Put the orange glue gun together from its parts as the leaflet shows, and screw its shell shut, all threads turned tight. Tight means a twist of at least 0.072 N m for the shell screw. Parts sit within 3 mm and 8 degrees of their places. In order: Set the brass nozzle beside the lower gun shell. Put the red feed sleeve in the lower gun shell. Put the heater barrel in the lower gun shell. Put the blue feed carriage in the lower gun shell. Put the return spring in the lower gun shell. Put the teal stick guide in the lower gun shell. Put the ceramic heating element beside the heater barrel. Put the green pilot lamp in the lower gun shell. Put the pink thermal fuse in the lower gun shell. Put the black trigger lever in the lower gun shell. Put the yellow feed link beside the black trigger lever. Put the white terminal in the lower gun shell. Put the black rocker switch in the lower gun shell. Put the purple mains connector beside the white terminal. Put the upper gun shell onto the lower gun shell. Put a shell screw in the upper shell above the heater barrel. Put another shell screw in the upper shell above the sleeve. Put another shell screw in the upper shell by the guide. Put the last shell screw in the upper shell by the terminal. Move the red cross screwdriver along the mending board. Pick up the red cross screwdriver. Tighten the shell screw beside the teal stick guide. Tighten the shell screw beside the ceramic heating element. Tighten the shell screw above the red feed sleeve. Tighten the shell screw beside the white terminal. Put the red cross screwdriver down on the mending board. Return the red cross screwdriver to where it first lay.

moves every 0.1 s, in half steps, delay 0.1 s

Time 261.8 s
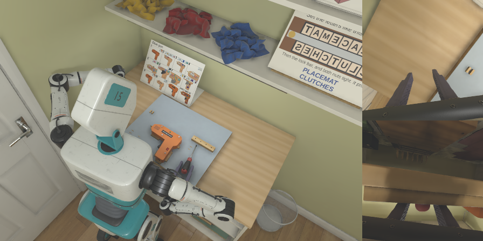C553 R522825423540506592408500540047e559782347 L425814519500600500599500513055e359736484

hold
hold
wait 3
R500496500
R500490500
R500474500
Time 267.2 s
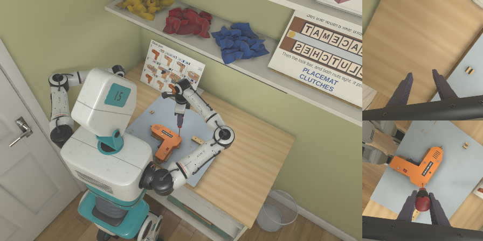C553 R510782464499600500536500593033e554729404 L425814519500600500599500513055e359736484

R500500502500604498500
R500500500500606498500
R500500500500606498500e499486496
R502500500500604500500
R502500500500604500500
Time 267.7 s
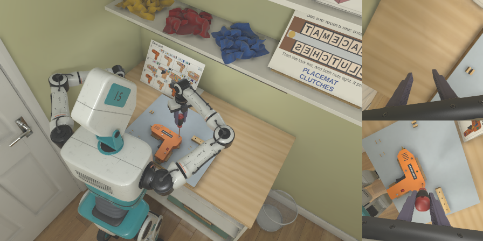C553 R510782464500600500598500521033e553726403 L425814519500600500599500513055e359736484

R500500500500606498500e499484496
R500500500500606498500
R500500502500604498500
R502500502500604498500e496484498
R502500500500604498500
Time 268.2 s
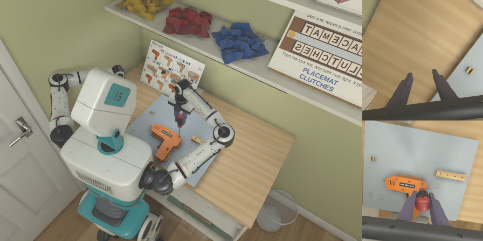C553 R510782464500600500572500431033e553722403 L425814519500600500599500513055e359736484

R502500500502606498500
R502500500502606498500e497484496
R502500500500604498500
R500500502500604498500
R500500500500598498500e494482497
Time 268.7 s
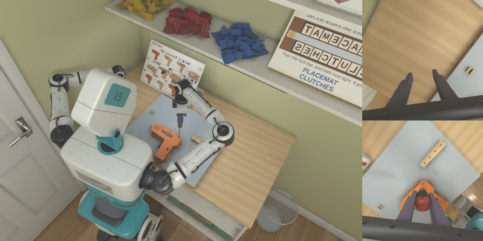C553 R510782464500600500482500402033e552719402 L425814519500600500599500513055e359736484

R500500500502562498500
hold
hold
R502500502500500500500
hold
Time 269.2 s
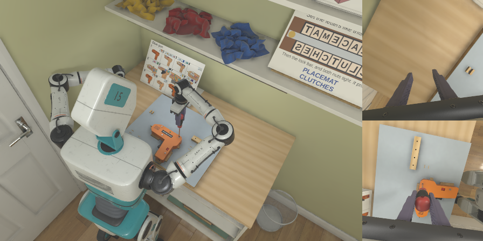C553 R510782464500600500447500415033e552717401 L425814519500600500599500513055e359736484

hold
R500492500502484498500
R500486500502462498500
R500488500500432500500
R500496500498404500500
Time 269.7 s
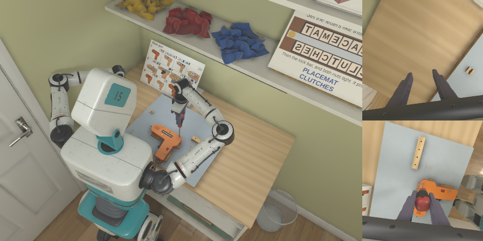C553 R510781464501600501465501406033e552718402 L425814519500600500599500513055e359736484

R500500500500392500500e504512502
R500500500500390500500
R500500500500390500500
R500500500498390500500e501514504
R500500500498390500500
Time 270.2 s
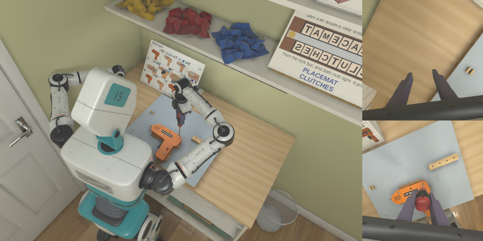C553 R510781464500600501561500420033e553722403 L425814519500600500599500513055e359736484

R500500500500390500500
R500500500500390500500e504510500
R500500500500390500500
R498498500500390500500
R500500500500390500500e502512502
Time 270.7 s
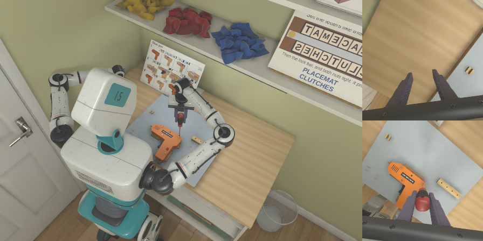C553 R510781464500600500599500512033e553726404 L425814519500600500599500513055e359736484

R500500500500390500500
R500500500500390500500
R500500500500388500500e500506502
R500498500500388500500
R500498500500390500500
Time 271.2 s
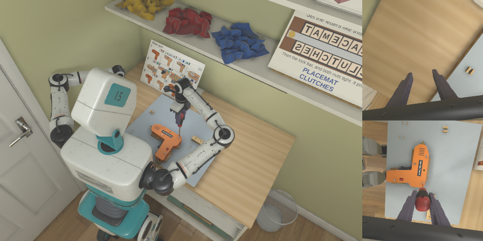C553 R510781464500600500540500592033e553728404 L425814519500600500599500513055e359736484

R500500500500390500500
R500500500500390500500e500506502
R500500500500390500500
R500500500500390500500
R500502500500396500500
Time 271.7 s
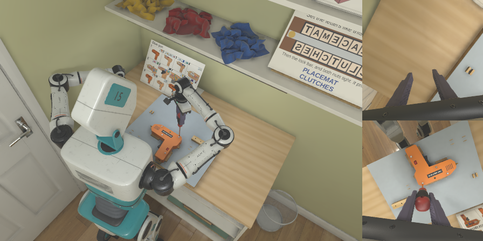C553 R510781464500600499442501581033e553731406 L425814519500600500599500513055e359736484

R500508500500426500500
R500516500500468500500e502504498
R500512500500530502500e502498496
R500510500500582502500e502498496
R500510500500604500500e502498496
